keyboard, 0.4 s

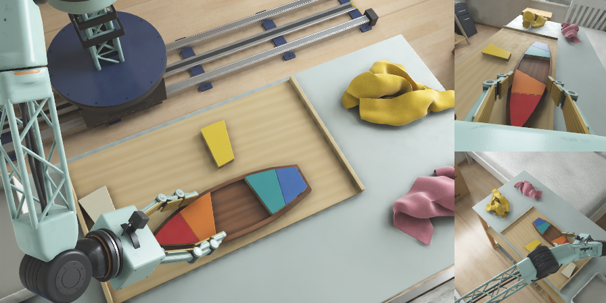R -20 953 310, 66 59 46, 57 0 -82, 96. Camera 1804, 3 89 45, 100 -4 0

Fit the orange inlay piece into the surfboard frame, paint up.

> z10
